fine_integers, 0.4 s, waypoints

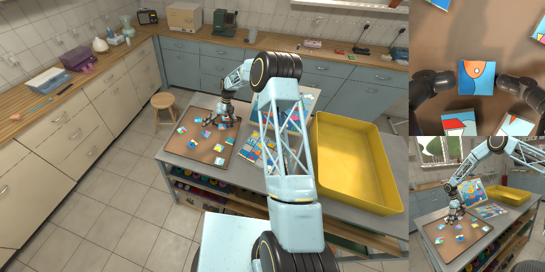R 775 197 19, -24 3 -97, -4 100 4, 50, tips 0 -38 159, 30 122 159, 0 35 161, -30 122 159. Base. Camera 16 214 844, 62 8 -78, 14 -99 0
77544,19733,1904,637,-28967,-561,4986,0,-3776,15904,3034,12224,15923,0,3540,16105,-3034,12234,15914,0,0,0

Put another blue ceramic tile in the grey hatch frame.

77571,19649,1564,602,-28987,-552,3772,0,-3278,15806,3034,12458,15690,0,2890,16020,-3034,12450,15713,31,-1,7
